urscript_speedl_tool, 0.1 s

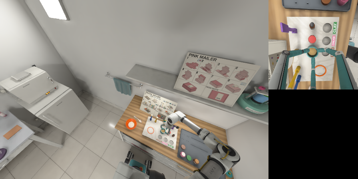R 345 1066 334, 1 100 -2, -81 -1 -58, 33, tips 0 -23 199, 20 12 200, -20 12 199. Base. Camera 1164, 0 74 67, 100 0 0

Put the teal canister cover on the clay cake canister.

speedl(in_tool([0.227, -0.062, -0.026, 0.04, 0.06, -0.39]), a=5)
rq_move(216)
set_thumb([0.000, 0.043, 0.003])
set_index([-0.013, 0.002, 0.000])
set_middle([0.000, 0.000, 0.000])
set_base([0.000, 0.000, 0.00])
